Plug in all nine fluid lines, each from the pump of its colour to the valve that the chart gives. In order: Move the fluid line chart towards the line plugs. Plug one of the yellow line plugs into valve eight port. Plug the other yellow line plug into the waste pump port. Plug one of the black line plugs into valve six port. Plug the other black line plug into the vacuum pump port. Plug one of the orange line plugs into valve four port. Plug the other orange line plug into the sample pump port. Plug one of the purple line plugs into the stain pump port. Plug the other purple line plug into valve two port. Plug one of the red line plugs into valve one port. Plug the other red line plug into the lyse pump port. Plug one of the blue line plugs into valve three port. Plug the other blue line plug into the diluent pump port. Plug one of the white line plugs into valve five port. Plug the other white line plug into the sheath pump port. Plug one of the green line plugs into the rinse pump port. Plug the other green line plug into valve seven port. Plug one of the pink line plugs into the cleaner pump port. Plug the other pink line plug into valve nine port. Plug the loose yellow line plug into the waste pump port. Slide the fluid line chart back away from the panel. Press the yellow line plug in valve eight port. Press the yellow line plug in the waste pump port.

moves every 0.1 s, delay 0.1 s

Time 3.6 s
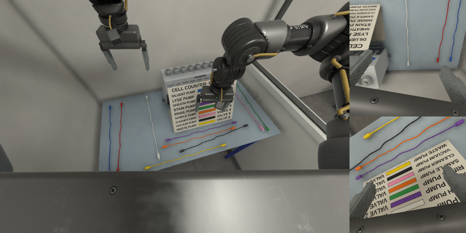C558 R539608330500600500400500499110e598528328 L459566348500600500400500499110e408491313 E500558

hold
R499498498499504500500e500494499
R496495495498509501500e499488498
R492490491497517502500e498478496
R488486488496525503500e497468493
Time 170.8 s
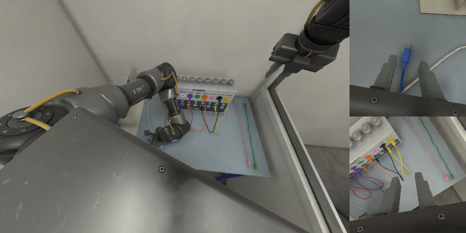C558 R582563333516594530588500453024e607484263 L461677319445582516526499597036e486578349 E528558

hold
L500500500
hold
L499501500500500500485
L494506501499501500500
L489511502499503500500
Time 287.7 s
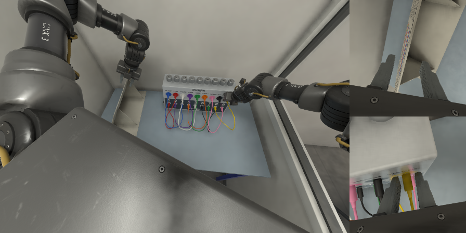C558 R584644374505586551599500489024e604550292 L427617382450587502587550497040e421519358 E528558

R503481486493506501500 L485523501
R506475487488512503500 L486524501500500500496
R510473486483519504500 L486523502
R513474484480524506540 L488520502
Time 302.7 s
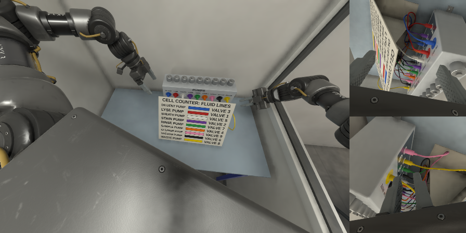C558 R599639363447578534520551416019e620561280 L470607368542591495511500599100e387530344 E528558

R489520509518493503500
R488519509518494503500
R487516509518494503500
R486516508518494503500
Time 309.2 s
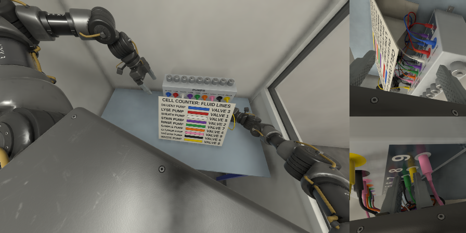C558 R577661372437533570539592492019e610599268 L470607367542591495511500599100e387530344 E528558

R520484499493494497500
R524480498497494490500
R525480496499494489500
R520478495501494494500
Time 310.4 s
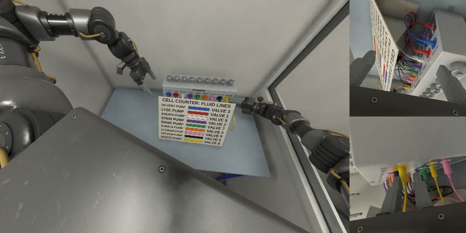C558 R587644371428536559542591495019e619584271 L470607367542591495511500599100e387530344 E528558

R496498501500501501500
R493498502501501501500
R491499503501501501500
R491500504
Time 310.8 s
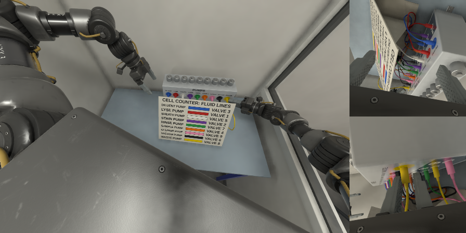C558 R586643371428535560541591496019e619584271 L470607367542591495511500599100e387530344 E528558

R493501504
R496502503
hold
R499500500
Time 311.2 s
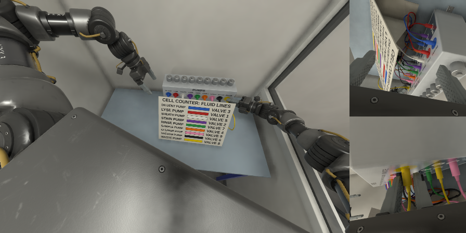C558 R583644372428535560541591496019e617585272 L470607367542591495511500599100e387530344 E528558

hold
R500500500500500500481
R500500500
hold
hold
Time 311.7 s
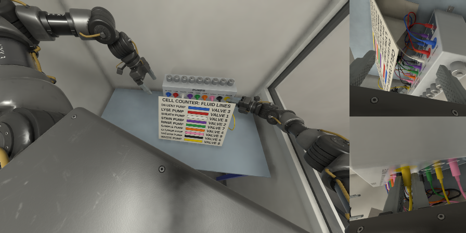C558 R583644373428535560541591496013e617585273 L470607367542591495511500599100e387530344 E528558

hold
hold
R500500502
R500500505
R501500507
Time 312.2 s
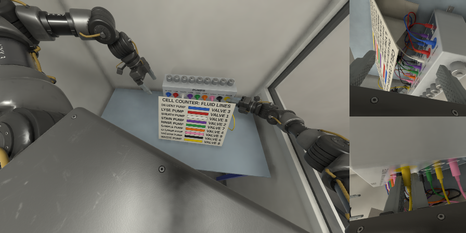C558 R583644373428535560541591496012e617585273 L470607367542591495511500599100e387530344 E528558

R501500509500501500500
R501500509
R500500509 L500501503
hold
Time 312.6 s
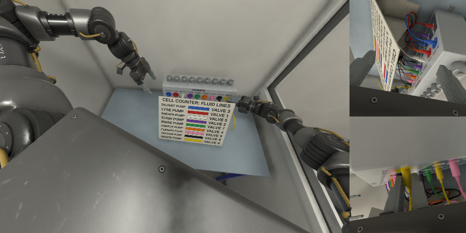C558 R583644374428535560540591495012e615586275 L470606368542591496511500599100e387530345 E528558

hold
R500500506
R499500503
R499500502
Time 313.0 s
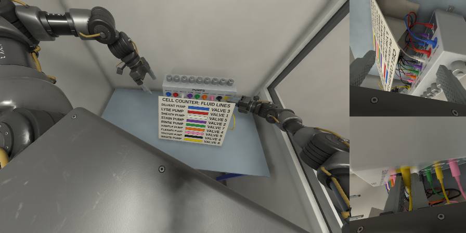C558 R583644374428535560540591495012e615586275 L470606368542591496511500599100e387530345 E528558

hold
R500500502
hold
hold
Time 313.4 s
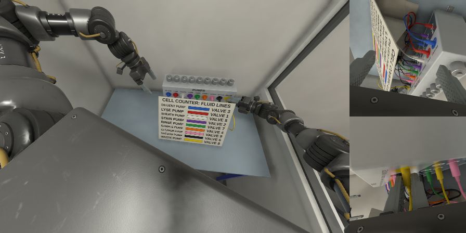C558 R583644373428535560540591495012e617585273 L470606368542591495511500599100e386530344 E528558

R500500501
hold
hold
hold
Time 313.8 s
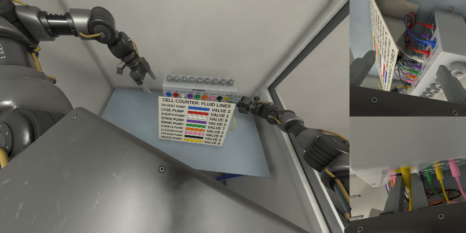C558 R583644373428535561541591495012e617585273 L470607368542591495511500599100e387530344 E528558

R500500500
hold
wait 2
R500500500500500500512
hold
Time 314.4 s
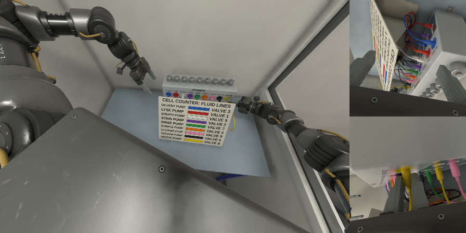C558 R583644373429535561541591495012e617585273 L470607368542591495511500599100e387530344 E528558

hold
hold
R501499499
R505496497501498501500
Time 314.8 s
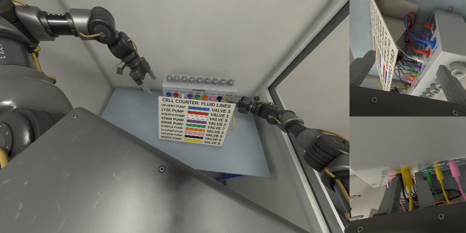C558 R583644373429535561541591495024e617585273 L470607368542591495511500599100e387530344 E528558

R509491495499497501500
R512484494494496503500
R512477494488496504500
R511477495484498504500
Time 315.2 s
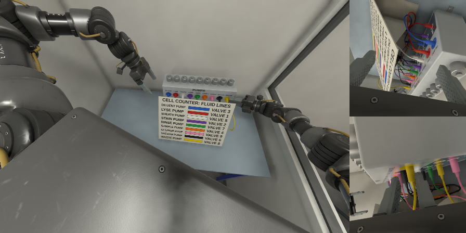C558 R587639371425535556538592493024e618583273 L470607368542591495511500599100e387530344 E528558

R510481496482500503500
R509487496480502502500
R509490496480503501500
R508494496481504500500
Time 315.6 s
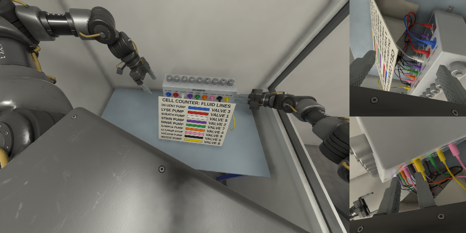C558 R591633369424545547534589470024e620573276 L470607368542591495511500599100e387530344 E528558

R509495496482506499500
R510496496482508498500
R510496495483508498500
R510497494483509497500
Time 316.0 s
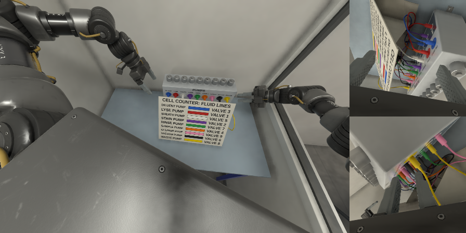C558 R594631368429557541531578446024e620566279 L470607368542591495511500599100e387530344 E528558

R510496493483509496500
R510494493483510496500
R509493492484510496500
R508491491484511496500
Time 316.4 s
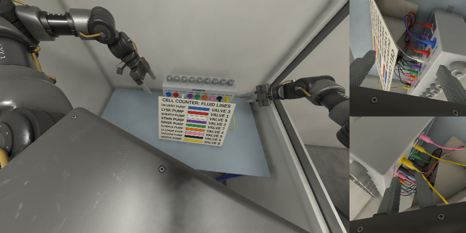C558 R598629365436569535526562426024e620559280 L470607368542591495511500599100e387530344 E528558

R508490490484511496540
R508489490484511496540
R508487489484510496540
R507486488484510496540
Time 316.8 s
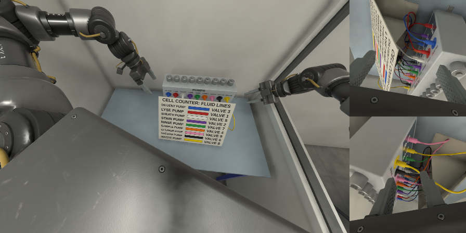C558 R602625362445578529516543411047e620552281 L470607368542591495511500599100e387530344 E528558

R507485488484510496540
R506485488484510497531
R507485488484510497500
R506487489486509497500
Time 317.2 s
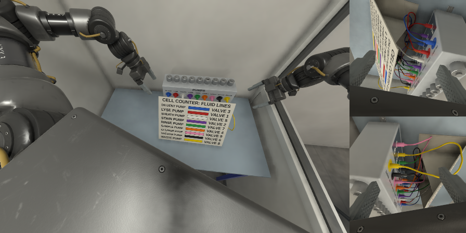C558 R605619357452586518504523403099e617545284 L470607368542591495511500599100e387530344 E528558

R505489491488508497500
R504492493490506498500
R503493495493504499500
hold
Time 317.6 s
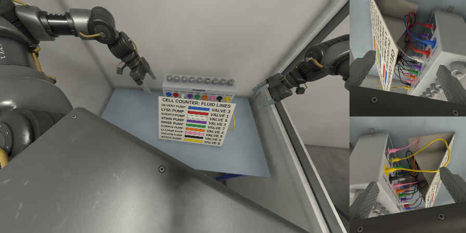C558 R607615354456590509494507400099e611540288 L470607368542591495511500599100e387530344 E528558

hold
hold
R500500499500500500500
hold
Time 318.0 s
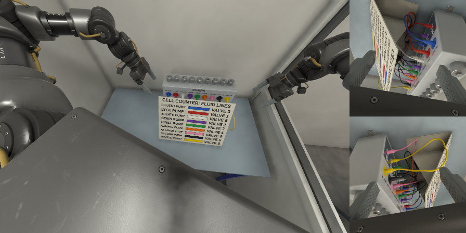C558 R607615353457590508494505400099e609539289 L470607368542591495511500599100e387530344 E528558

hold
hold
hold
hold
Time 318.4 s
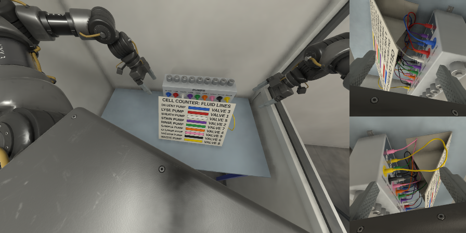C558 R607615353457590508493505400099e610539289 L470607368542591495511500599100e387530344 E528558

hold
hold
hold
hold
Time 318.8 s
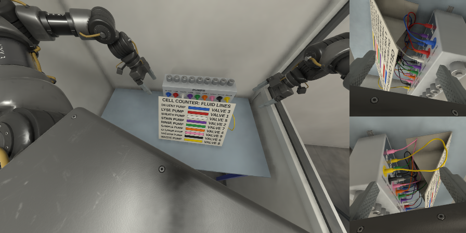C558 R607615353457590508493505400099e610539289 L470607368542591495511500599100e387530344 E528558

done
